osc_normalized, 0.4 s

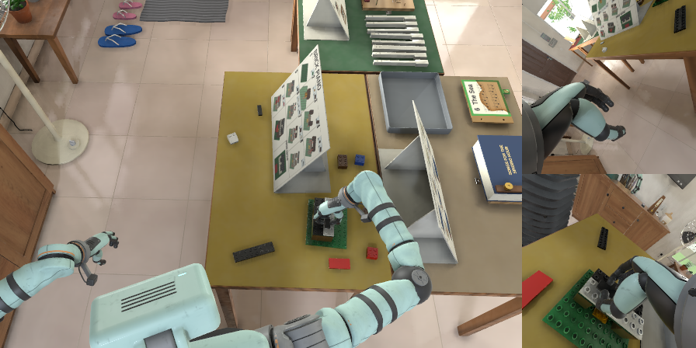R 426 -431 848, -19 0 -98, 30 95 -6, 5, tips 15 26 90, 15 50 91, 5 37 58. L 447 201 917, 0 0 -100, -82 57 0, 39, tips 12 -13 104, 18 -65 105, 3 -65 105. Base. Camera -40 -119 2014, 50 -11 -86, -22 -98 0

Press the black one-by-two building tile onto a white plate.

[0.003, 0.007, -0.046, -0.003, -0.013, 0.000, 0.94, 0.000, 0.000, 0.000, 0.000, 0.000, 0.000, 0.000, 0.000, 0.000, 0.000, 0.000, 0.000, 0.000, 0.000, 0.000, 0.03, 0.000, 0.000, 0.000, 0.000, 0.000, 0.000, 0.000, 0.000, 0.000, 0.000, 0.000, 0.000]
